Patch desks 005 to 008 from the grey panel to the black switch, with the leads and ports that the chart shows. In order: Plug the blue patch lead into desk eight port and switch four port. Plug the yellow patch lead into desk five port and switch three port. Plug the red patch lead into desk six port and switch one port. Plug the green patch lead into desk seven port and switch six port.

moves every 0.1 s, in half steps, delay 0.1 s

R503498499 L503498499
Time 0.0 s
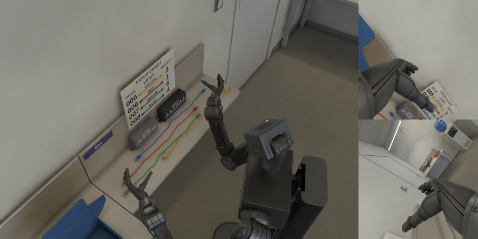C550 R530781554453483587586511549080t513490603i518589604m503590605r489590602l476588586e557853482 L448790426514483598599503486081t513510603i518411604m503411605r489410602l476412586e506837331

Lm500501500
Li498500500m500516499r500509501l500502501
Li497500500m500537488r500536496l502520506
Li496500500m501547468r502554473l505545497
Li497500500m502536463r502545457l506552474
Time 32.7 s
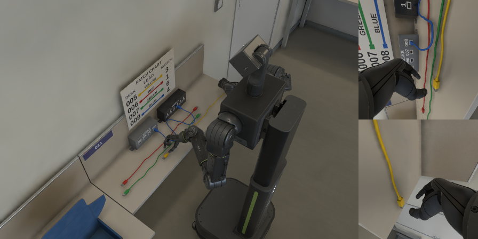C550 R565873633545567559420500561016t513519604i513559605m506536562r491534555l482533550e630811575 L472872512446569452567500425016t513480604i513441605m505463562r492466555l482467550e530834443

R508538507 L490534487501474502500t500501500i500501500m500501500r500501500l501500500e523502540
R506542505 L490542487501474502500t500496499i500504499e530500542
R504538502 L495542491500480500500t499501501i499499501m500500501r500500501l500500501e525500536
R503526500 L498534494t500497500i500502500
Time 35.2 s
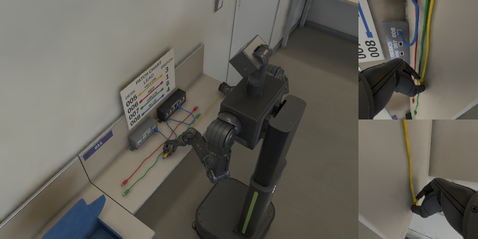C550 R566883635544567560419500559004t513527604i513551604m506537554r492535548l482534544e627815573 L470883510455569442579500438002t512471604i513449606m506463558r492466552l482467547e534834452

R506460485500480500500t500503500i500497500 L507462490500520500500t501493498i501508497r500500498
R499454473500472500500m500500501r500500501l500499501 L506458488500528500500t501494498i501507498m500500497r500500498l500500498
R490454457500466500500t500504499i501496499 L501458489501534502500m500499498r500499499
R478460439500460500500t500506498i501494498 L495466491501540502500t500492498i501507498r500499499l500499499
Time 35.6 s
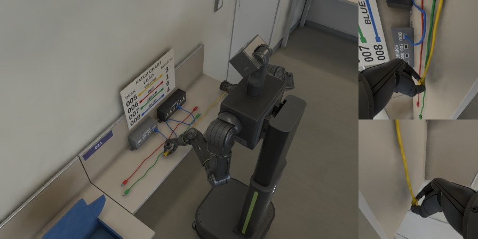C550 R566876633536567565413500549005t513527604i513551605m506538554r492536548l482535544e633809575 L471877509449569448571500429002t513471604i513449605m506463555r492467550l482467545e534834446

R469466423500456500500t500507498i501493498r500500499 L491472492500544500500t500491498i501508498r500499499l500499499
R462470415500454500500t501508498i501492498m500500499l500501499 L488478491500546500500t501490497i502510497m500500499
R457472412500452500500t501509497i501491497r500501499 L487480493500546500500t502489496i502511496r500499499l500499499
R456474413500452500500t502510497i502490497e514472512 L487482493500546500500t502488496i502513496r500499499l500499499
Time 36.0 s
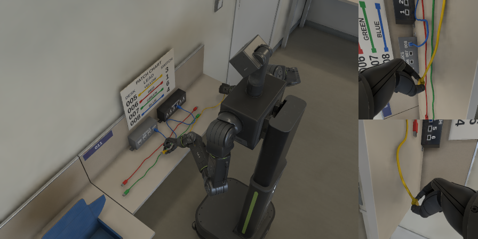C550 R561871620519567572403500525004t512527604i513551605m506538554r492535548l482535544e639803577 L469872508437569463551500414002t512470604i513449605m506462554r492465549l482466544e531833434

R452478411500452500500e507478512 L487484493500548500500i502513495
R444482412500452500500t502512496i502489496m500500499r499500499e499490511 L485484491502548499500r499499499
R434488412498452501500e489504509 L484484492503548500500
R424492412498450501500 L481486492502548499500t502487495
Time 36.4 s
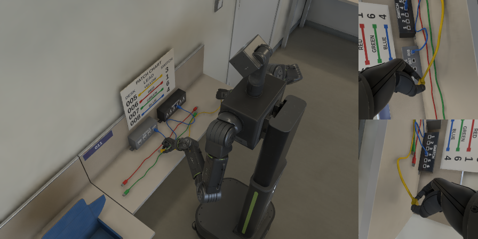C550 R552867605498567574400500497004t512528604i514550605m506538553r491536547l481535543e640799578 L467869508430569482525500403002t513471604i514450605m506463553r491464548l482465543e522829423

R416494414500450503500 L480490493502548499500
R414496415501450502500 L476496498500548500500
R411498414500450500500 L473504501500548500500
R409500418498450501500 L470510503500548500500
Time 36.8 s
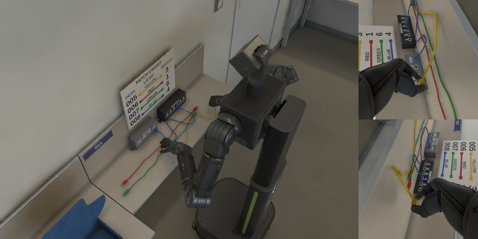C550 R537866591477567571405500469004t512528604i514550605m506538552r491536547l481535543e636803579 L463868508427568502497500400002t513471604i514449605m506463553r491464547l481465543e509822413

R407502422498450501500 L467516503502548499500
R406508436498450501500 L465518504502548499500
R402514452498450501500 L464518505502548499500
R397522471498452501500 L462518507500546500500
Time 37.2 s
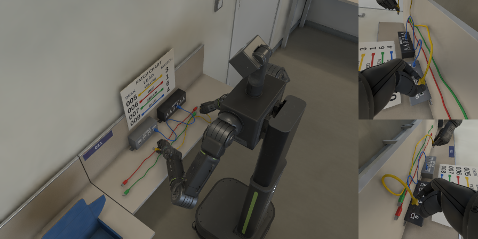C550 R521867578458567561417500444003t512528603i514550605m506538552r491536547l481535543e626808582 L459870510431568523469500405003t513471604i513449605m506463553r491464547l481465543e495813410

R396528487498454501500 L462518507500544500500
R400528501500460500500 L459516509500538500500
R409524512500466500500 L455512514500532497500
R423516524500478500500 L450510521499522498500
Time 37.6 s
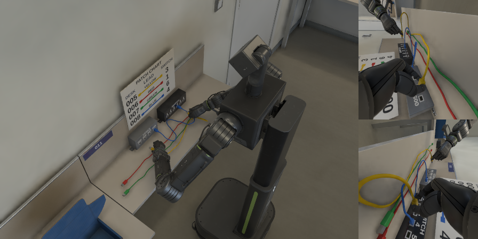C550 R504872575444567549434500425003t512528603i514550605m506538552r491536547l481535543e609809588 L452874512438568539447500415003t514471604i513449605m506463553r491464547l481465543e481803414

R436510532500486500500 L451506528
R450506531 L458504527t499487496
R464504525 L468502524500502500500
R476500518t503511496 L478500517t499488496i502513496
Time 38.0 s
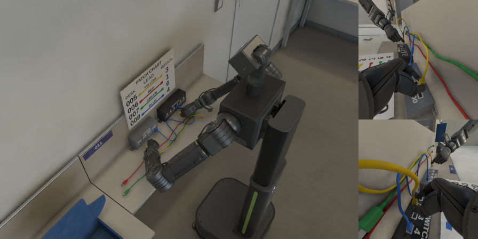C550 R493875579440567544441500420003t512528603i514550605m506538552r491536547l481535543e595806592 L444875516441568543441500420003t514471604i513449605m506463553r491464547l481465543e471797423

R484500512t503507498i500493498 L486500511t499492498i501508498
R490498507t503504499i500496499m500500501 L492500506t500494498i501507498
R495500504r500500501 L496498505m500500501r500500501l501501501
Rm500500502r500500502l501499501 Lm500500502
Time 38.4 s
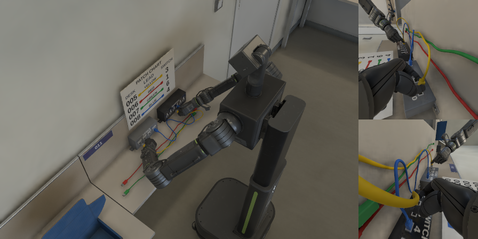C550 R490875581440567544441500420004t513527604i513551605m506538553r491536547l481535543e591805593 L442875519442568544440500420004t513472604i513448606m506463553r491464547l481465543e469797427

Rt501505499 Lr500501501
hold
hold
hold
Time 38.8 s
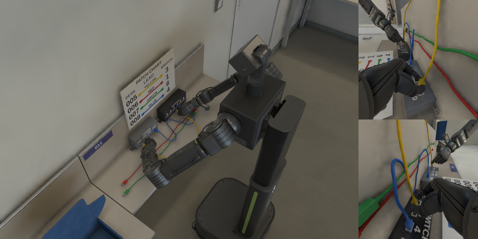C550 R490875581440567544441500420005t514527604i513551605m506538554r491536549l482534544e590805593 L441875519442568544440500420004t512472604i513449606m506463555r491465549l482466544e469797427

hold
Rt499505499m499500501r500499500l500500501
hold
hold
hold
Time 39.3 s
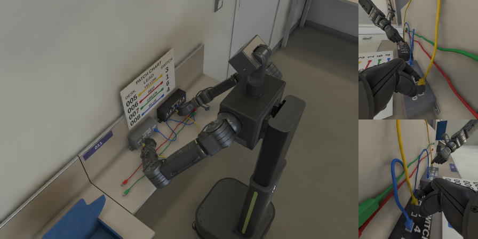C550 R490875581440567544441500420005t514527604i513551605m505538555r491535549l482534545e590805593 L441875519442568544440500420004t512472604i513449606m506463555r491465549l482466544e469797427

hold
hold
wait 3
R500500503 L500500500502498499500
R498502504 L497502502
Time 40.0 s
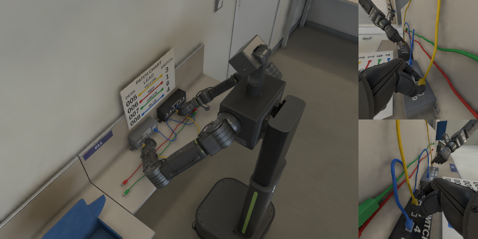C550 R490875581440567544441500420005t513527604i513551605m505538555r491535549l482534545e590805593 L441875519442569544440500420004t512472604i513449606m506463555r491465549l482466544e469797427

R495504506502502499500 L492504503505494496500
R492504509 L491504505505494496500
R490502510 L491502505505494496500
R492500509 L492500506
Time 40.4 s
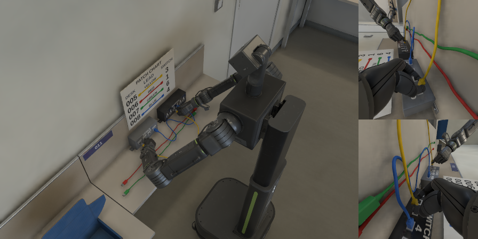C550 R489876583441567545440501420005t513527604i513551605m505538555r491535549l482534545e589805593 L440876519442569544442503418004t512472604i513449606m506463555r491465549l482466544e470798428

R493500508 L493498508
R493500508 L493496508
R492496506 L493496508
R492494506 L493494508
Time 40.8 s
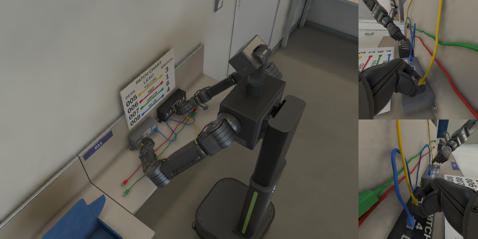C550 R487876584441567545440501420005t513527604i513551605m505538555r491535549l482534545e587805593 L439876521442569544444505418004t512472604i513449606m506463555r491465549l482466544e470798430

R494494505t499506498i501495498 L495494506
R494496505t499505499i501495499 L495494504
L497496502t501492498
Lt501490497i501509497m500500499r500499500
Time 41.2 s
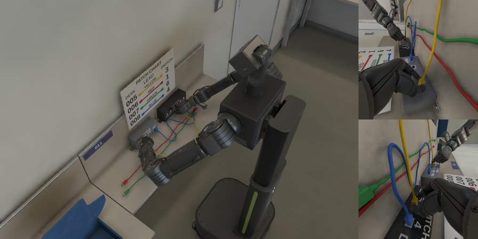C550 R486875585441567545440501420004t513527604i514551605m505538555r491535549l482534545e586804594 L438876522442569544443505418004t513472604i514449605m506463555r491465549l482466544e469798431

Lt501489497i501510497r500499499
Lt500488496i501512496m500500498l500499499
Lt501487496i502513496
Lt501486495i502514495r500500499
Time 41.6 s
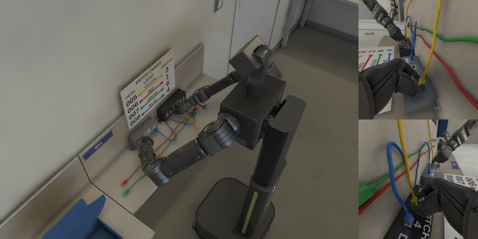C550 R485875585441567545440501420004t513527604i514551605m505538555r491535549l482534545e586804594 L438875522442569544443505418003t514472604i513449605m506463554r491464548l482465544e469798431

R501500502t500509497i501491497 Lt502479492i504521491
R500500503t500512496i501488496m500500499r500501499l500500499 L496498501t503472487i505527486
R499500506t501515494i502485494 L493498500i506528486
R495500509t501513496i502487495m500500498r500501498l500501498 L491498502t502472487
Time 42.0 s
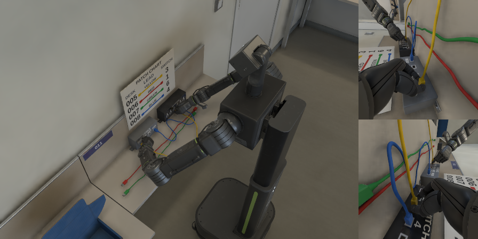C550 R485875585441567545440501420003t512528604i513550605m505538555r491535549l482534544e585804594 L438875522442569544443505418002t514471604i513449605m506463553r491464547l482465543e469798431

R493500510t501515494i503484493 L488500504
R489500511t502518493i504481492 L486500505
R489500511t502521491i504479490 L488500507
R492502509t503524490i505477489
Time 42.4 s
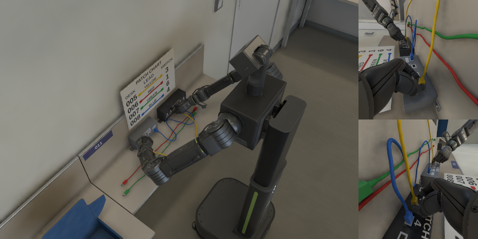C550 R485875586441567545440501420003t513528604i513550605m505538553r491536547l481535543e584803594 L437875522442569544443505418002t514470604i513449605m506463553r491464547l482465543e468797432

R496500505t502526488i505475487 L492500503
R500500503 L497500500
R500500500 L500498500
L500498500
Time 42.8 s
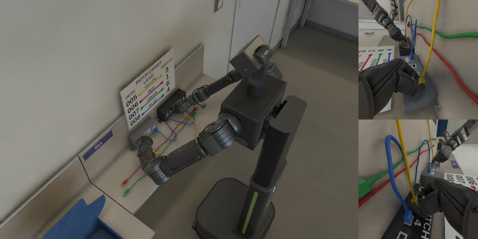C550 R484875586441567545440501420002t513529604i514550605m505538553r491536547l481535543e584803594 L437875522442569544443505418002t514470604i513449605m506463553r491464547l482465543e468797432

hold
hold
R500500503 L497498500
R498500504 L494500499
R496500508 L491500502
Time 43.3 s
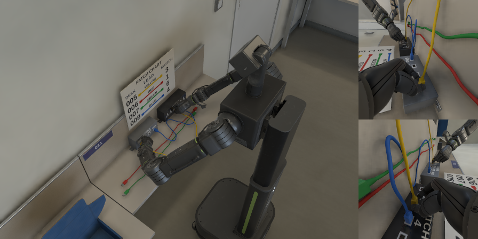C550 R484875586441567545440501420002t513529604i514550605m505538553r491536547l481535543e584803594 L437875522442569544443505418002t514470604i513449605m506463553r491464547l482465543e468797432

R493502510 L488500504
R488502514 L484500505
R486502518 L480500507t501473487i506529485
R485502519 L477500510
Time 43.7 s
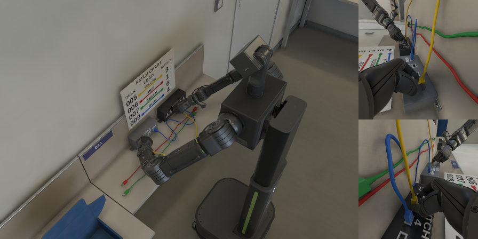C550 R484875587441567545440501420002t514529604i514550605m505538553r491536547l481535543e583803594 L436875522442569544443505418002t514470604i513449605m506463553r491464547l482465543e468797433

R485502519 L477502510
R483504518
hold
hold
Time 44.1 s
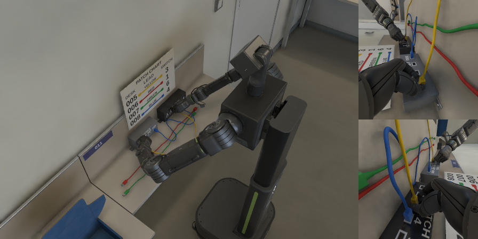C550 R483875588441567545440501420002t514529603i514550605m505538553r491536547l481535543e581802594 L435875523442569544443505418001t514470604i513449606m506463553r491464547l482465543e468797434

L488502504
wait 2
R495502509 L491502502
R496500505 L496500501
R500500503 L499500498
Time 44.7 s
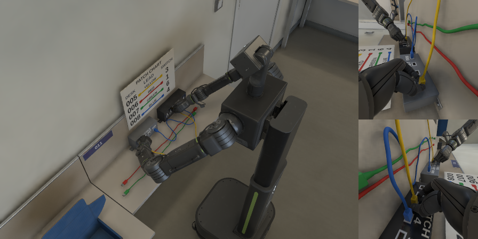C550 R483875588441567545440501420002t514529603i514550605m505538553r491536547l481535543e581802594 L435875523442569544443505418002t513470604i513449606m506463553r491464547l482465543e467797434

R503498500 L503500498
R506498498 L505498496
R506498498 L506498495
hold
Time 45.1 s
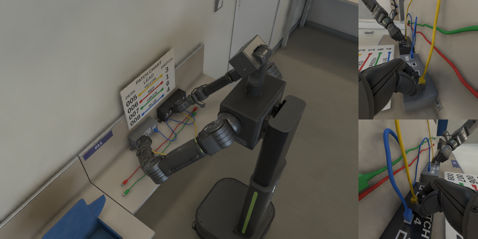C550 R483875587441567545440501420002t514529603i514550605m505538553r491536547l481535543e583802594 L435875523442569544443505418002t513470604i513449605m506463553r491464547l482465543e468797433

Lt500481492i504522490m500499499r500499499
R503498500 L502498499t500484494i503519492
R501498502t503525488 L500498500t501481492i504522490
Lt502478491i505525489
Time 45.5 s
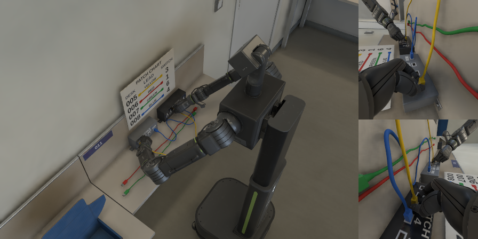C550 R483875587441567545440501420002t513529603i514551605m505538553r491536547l481535543e583803594 L435875523442569544444505418003t512470604i513449606m506462552r491464547l482465543e468797432

Lt502476489i505527487
R500498500 Lt503473487i506529484
hold
Lt501481492i504523490
Lt501478491i504524489
Rt501513495i502486495 Lt500488496i502513496
Rt499500500i500499500 Lt500499500i501500500
R503498500t500499500i500501500 Lt500501500i500499500
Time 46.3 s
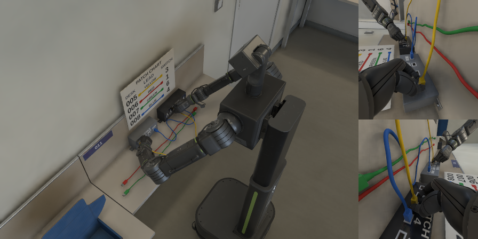C550 R483875587441567545440501420003t514529604i514551605m505538553r491536547l481535543e583803594 L435875523442569544444505418003t512471604i513448606m506462552r491463547l482465543e468797433

Rt500499500i500501500 L502498499t500501500i500499500
Rt500498500i500502500 Lt500502499i500499499
Rt500497500i500502500 Lt500503499i500498499
Rt500493500i500506499m500500502r500500501l501499502 Lt500508500i499493499m500501504r500501503l500501502
